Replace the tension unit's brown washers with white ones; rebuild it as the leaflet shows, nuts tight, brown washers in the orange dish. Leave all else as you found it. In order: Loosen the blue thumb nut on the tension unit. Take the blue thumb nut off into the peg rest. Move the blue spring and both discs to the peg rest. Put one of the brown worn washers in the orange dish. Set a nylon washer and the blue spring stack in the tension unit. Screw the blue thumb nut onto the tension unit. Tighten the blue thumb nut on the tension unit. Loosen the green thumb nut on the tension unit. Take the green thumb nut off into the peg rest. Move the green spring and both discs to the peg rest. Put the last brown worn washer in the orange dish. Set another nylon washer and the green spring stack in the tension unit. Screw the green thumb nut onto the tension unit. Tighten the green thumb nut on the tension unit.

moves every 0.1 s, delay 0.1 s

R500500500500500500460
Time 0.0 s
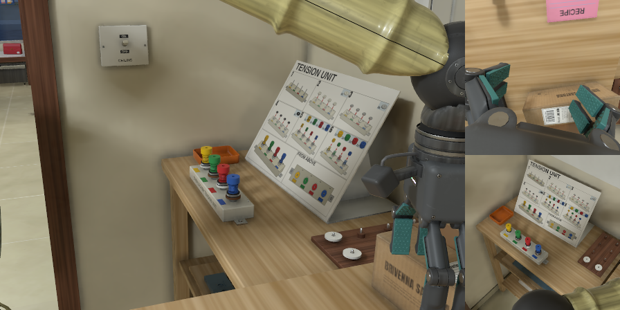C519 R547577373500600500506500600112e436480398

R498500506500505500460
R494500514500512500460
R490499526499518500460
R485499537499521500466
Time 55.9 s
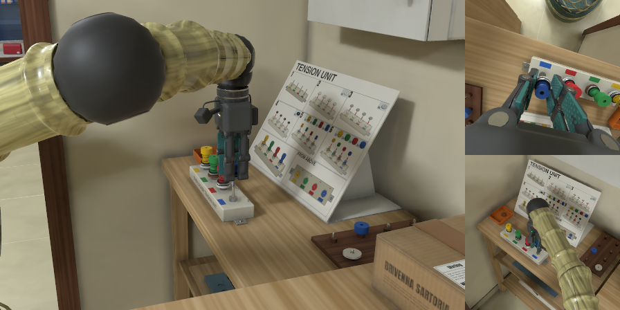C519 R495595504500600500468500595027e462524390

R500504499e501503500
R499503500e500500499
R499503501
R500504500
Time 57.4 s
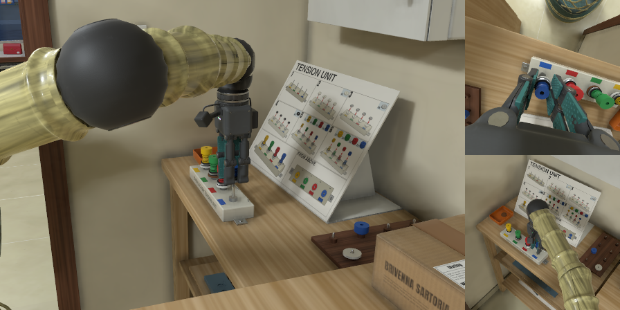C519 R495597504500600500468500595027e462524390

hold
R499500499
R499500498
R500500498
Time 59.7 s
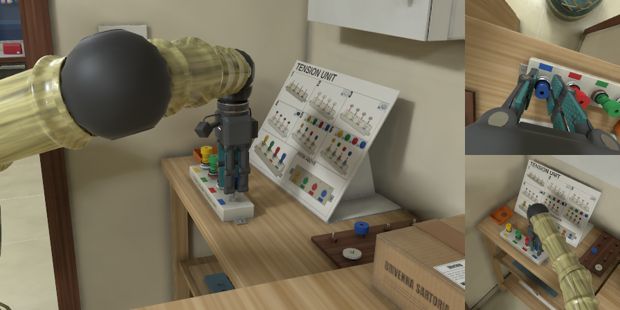C519 R495602504500600501468500595027e464527389

R500505500
R500504501
R499504501
R499505500
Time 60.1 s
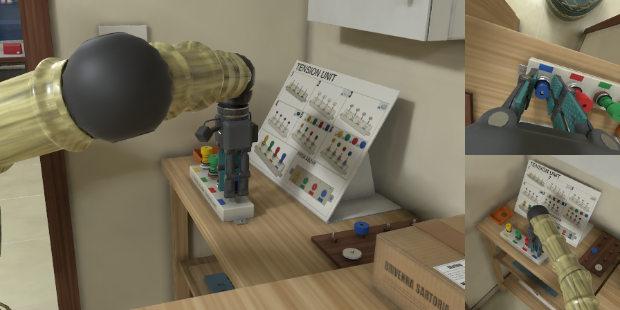C519 R495604504500600500468500595027e464528390

R500505500
R500505500
R500504500
hold
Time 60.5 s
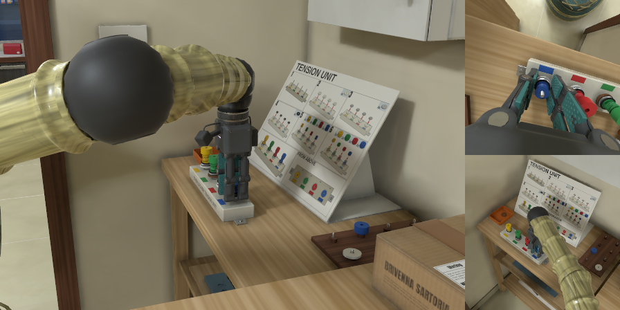C519 R495606504500600501468499595027e464528390

R500502500
R500503500
hold
hold
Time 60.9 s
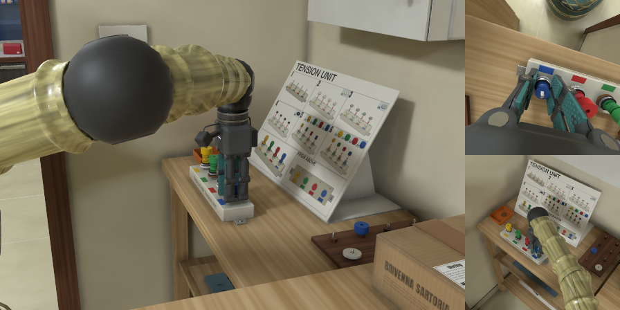C519 R495606504500600501468499595028e464528390

R500500500
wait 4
R500500500500500500511
hold
hold
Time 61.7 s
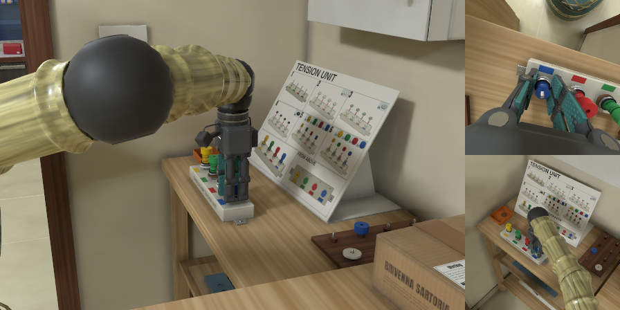C519 R495606504500600501468499595037e464528390

hold
R500496501
R500489500
R499480500e497491500
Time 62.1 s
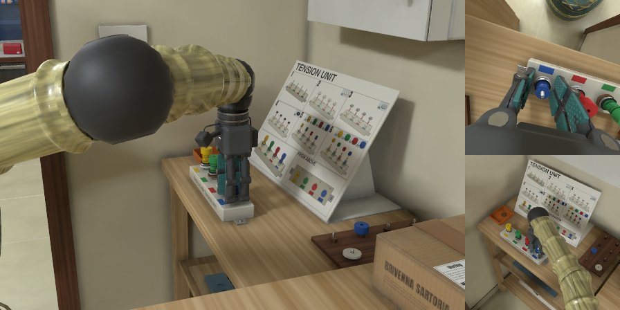C519 R496604504500600501468499595039e464527390

R499471500e495487500
R502470499e495488499
R505475496e496491498
R513484489e496495493
